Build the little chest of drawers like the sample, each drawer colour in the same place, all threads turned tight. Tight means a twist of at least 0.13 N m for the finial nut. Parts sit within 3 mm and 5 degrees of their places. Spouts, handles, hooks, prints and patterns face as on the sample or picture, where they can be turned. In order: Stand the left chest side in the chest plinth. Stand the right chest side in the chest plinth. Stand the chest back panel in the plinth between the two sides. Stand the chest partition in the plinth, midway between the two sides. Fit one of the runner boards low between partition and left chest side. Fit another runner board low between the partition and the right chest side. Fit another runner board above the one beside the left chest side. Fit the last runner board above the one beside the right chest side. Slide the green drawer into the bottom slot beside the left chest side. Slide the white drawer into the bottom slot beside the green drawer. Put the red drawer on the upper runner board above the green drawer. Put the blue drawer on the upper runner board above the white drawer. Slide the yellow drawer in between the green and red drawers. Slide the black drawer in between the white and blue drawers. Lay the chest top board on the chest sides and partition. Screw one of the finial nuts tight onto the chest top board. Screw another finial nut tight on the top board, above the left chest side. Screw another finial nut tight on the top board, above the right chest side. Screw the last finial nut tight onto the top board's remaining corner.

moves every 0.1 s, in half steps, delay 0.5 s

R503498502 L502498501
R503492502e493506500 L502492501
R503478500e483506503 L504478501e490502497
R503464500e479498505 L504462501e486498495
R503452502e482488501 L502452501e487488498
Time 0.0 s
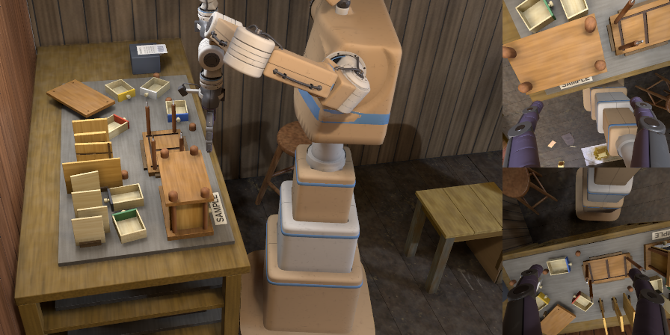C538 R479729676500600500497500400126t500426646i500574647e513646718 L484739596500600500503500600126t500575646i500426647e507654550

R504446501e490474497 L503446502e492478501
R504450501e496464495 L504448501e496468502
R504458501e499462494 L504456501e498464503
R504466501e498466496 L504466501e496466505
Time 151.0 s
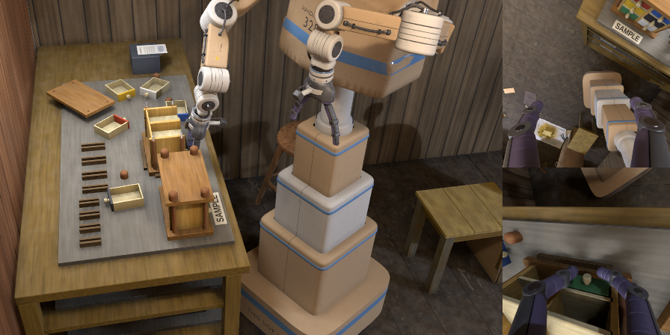C538 R468788644478595523518527405027t500480646i500524646e487688670 L552722579500600500432500574126t500575646i500426647e600644560

R454480610
R467484615e448474591
R483488617
R497492609500506500500
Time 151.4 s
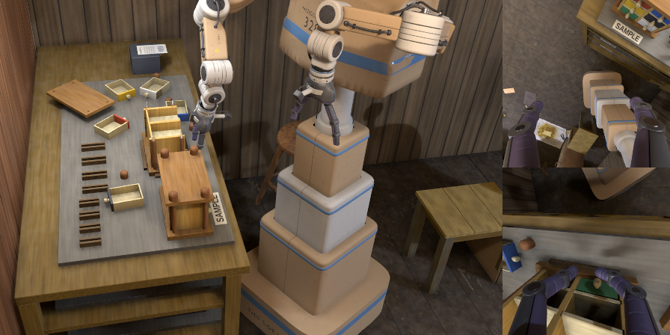C538 R469785651478595523518527405024t500480646i500521647e480684675 L552722579500600500432500574126t500575646i500426647e600644560

R499496596497514500500
R486498577493528502500
R467498565489548504500e490504584
R450496555485564507500e496508584
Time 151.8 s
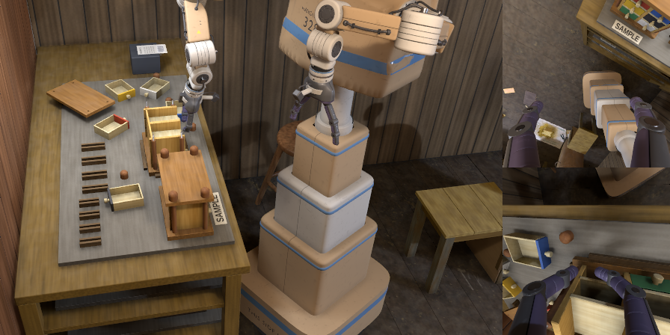C538 R460782673478595522518526405024t500480646i500520647e466678695 L552722579500600500432500574126t500575646i500426647e600644560

R441496543484572508500e500504564
R439498535484576508500e502504544
R439498535484580505500e502504534
R446500540486578505500
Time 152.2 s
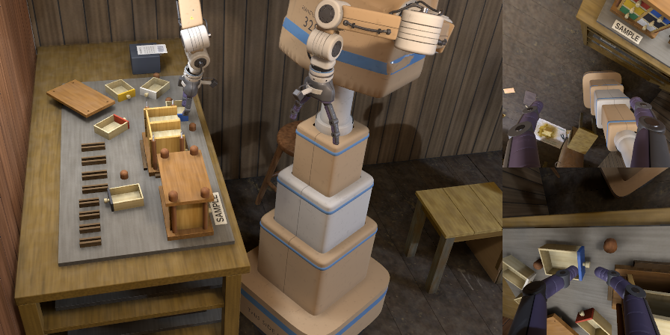C538 R458781694480596522507523403024t500480646i500520646e461677715 L552722579500600500432500574126t500575646i500426647e600644560

R448502546486580505500
R453504550488580506500
R455504551489580504500
R458506554492578504500
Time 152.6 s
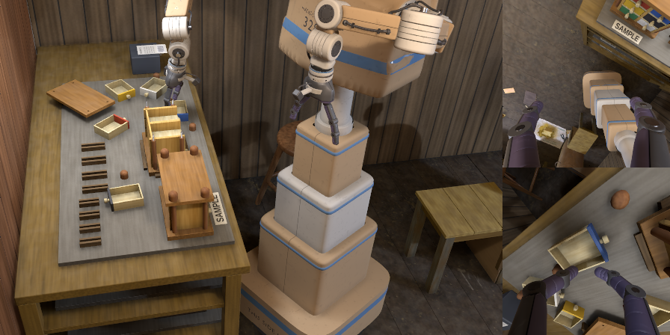C538 R445781704486597519455511411024t500480646i500520646e461678730 L551722579500600500432500574126t500575646i500426647e600644560

R458506556493580502500
R461506556494578501500
R465506554496572502500
R474504545499560502500
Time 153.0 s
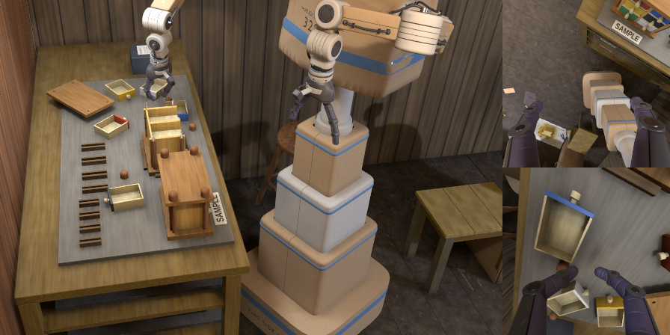C538 R433783714494599516412502453024t500480646i500520646e462680738 L551722579500600500432500574126t500575646i500426647e600644560

R482502534499544502500
R490498520499526502500
hold
hold
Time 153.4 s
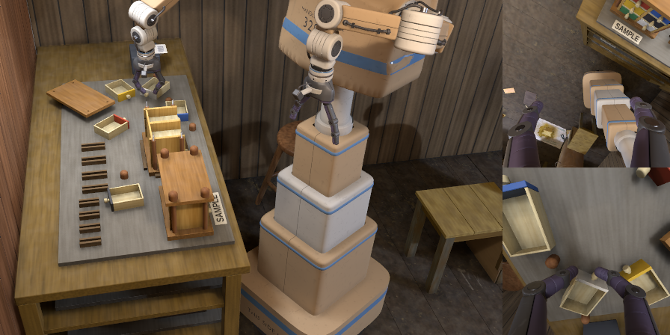C538 R424785726502599512401500511024t500480646i500520646e462684738 L551722579500600500432500574126t500575646i500426647e600644560

hold
hold
hold
R508496499
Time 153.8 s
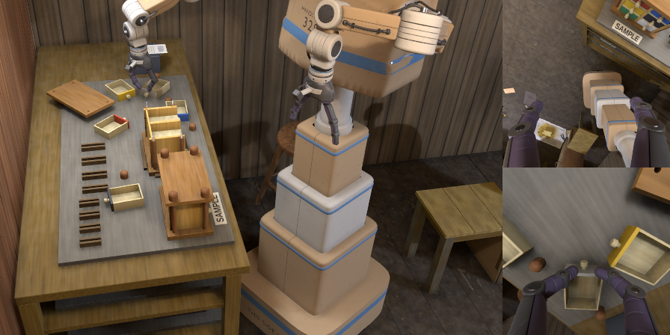C538 R419786734505599509411500545024t500480646i500520646e463689734 L551722579500600500432500574126t500575646i500426647e600644560

R510494497
hold
hold
R508506499t500501500i500498500
R511516498t500502500i500496499
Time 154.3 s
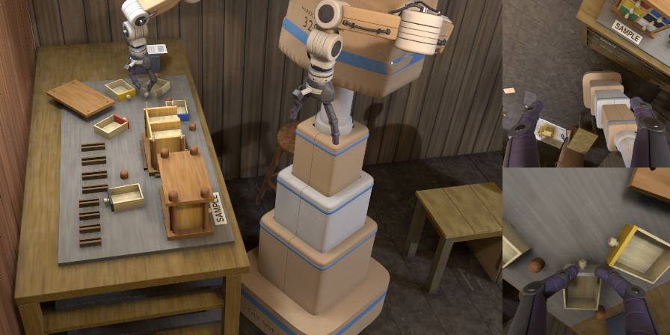C538 R418786734505599509411500545024t500480646i500520646e463689733 L551722579500600500432500574126t500575646i500426647e600644560

R511520498t500499500i500499500
R507520500t500503499i500495498
R508518503t500500501i500501500
R506514502
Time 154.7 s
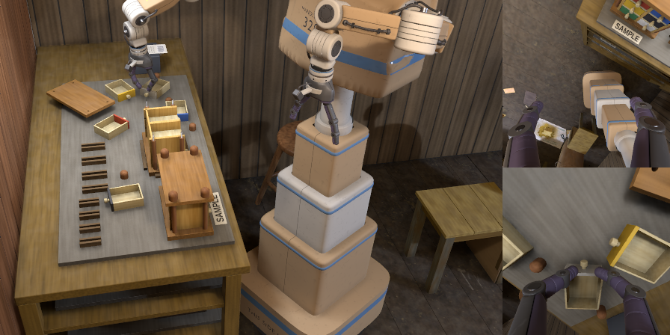C538 R419786733505599509411500545024t500480646i500520646e463688734 L551722579500600500432500574126t500575646i500426647e600644560

R506506502t500499501i500502501
hold
R506496499
hold
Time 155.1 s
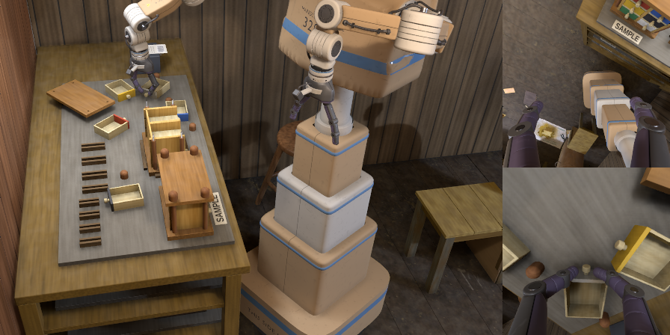C538 R420791733505599509411500545021t500480645i500518646e463692732 L551722579500600500432500574126t500575646i500426647e600644560

hold
Rt500506500i500496501
Ri500496500
Rt500506500i500495500
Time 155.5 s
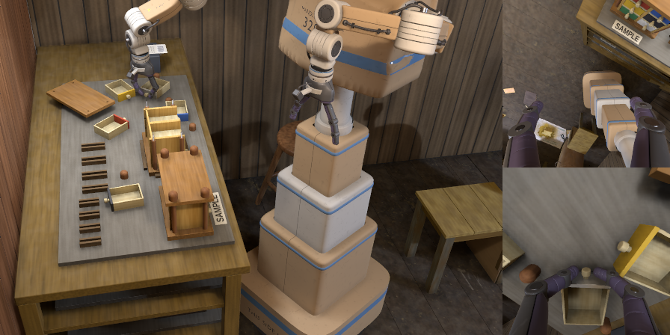C538 R420793733505599509411500545021t500481646i500518646e464694731 L551722579500600500432500574126t500575646i500426647e600644560

Rt500506500i500494500
Rt500506500
Rt500508496i500488495
Rt500516491i500475487
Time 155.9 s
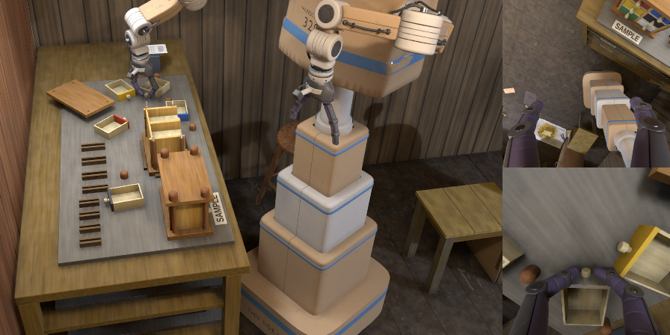C538 R420794733505599509411500545017t500484646i500517647e464694730 L551722579500600500432500574126t500575646i500426647e600644560

Rt500522486i500466478
R507492500i500468480
R507476500t500523488i500467481
R507460500500496500500e492464521
R510446497500484500500
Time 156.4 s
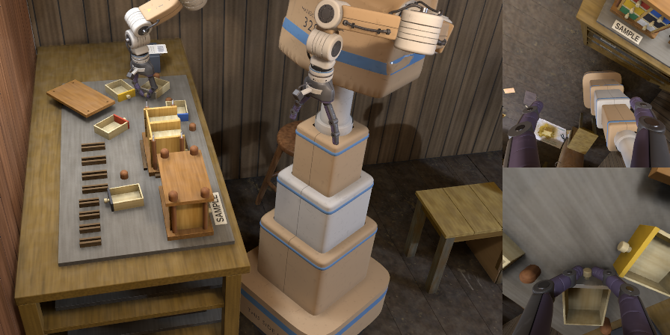C538 R420793733505599509411500545009t500489647i500515648e464694730 L551722579500600500432500574126t500575646i500426647e600644560

R518442489497470500500
R537446473496454502500
R555456459496444502500
R569466447496440502500
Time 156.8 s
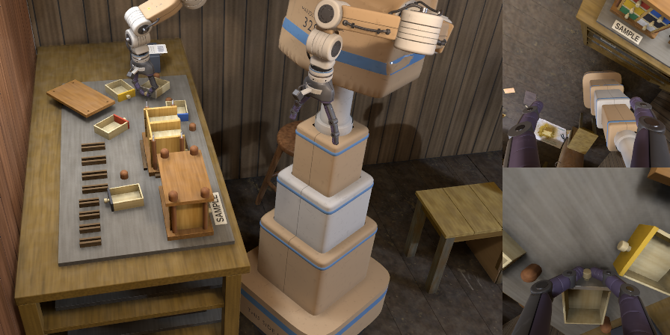C538 R420792733505599509411500545006t500489645i500512646e464693732 L551722579500600500432500574126t500575646i500426647e600644560

R575476439496440502500
R580482435497440500500
R580488435499440502500e496492492
R580492435499442502500
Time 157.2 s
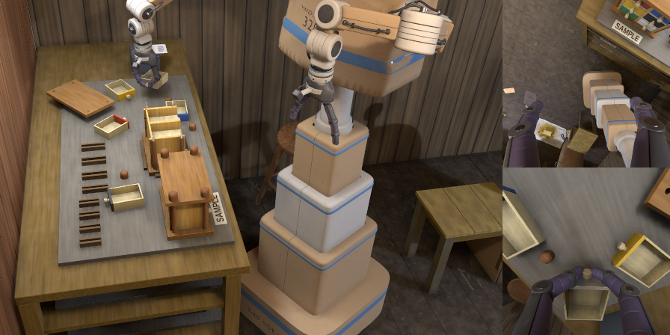C538 R423781730501600508403499524007t500489645i500513646e464681745 L551722579500600500432500574126t500575646i500426647e600644560

R581492433500444503500
R582494436500446503500
R581496433500444503500
R581498433502444504500e482508430
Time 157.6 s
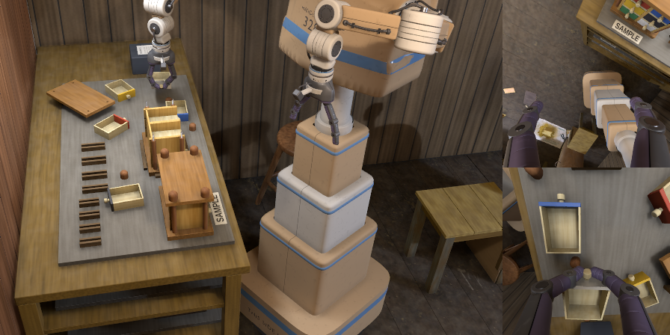C538 R439776718496600506402497479007t500489645i500513646e466678752 L552722579500600500432500574126t500575646i500426647e600644560

R580500435502446507500e484508414
R581500433502444507500
R583500434504444505500
R579502437505446506500e505502375
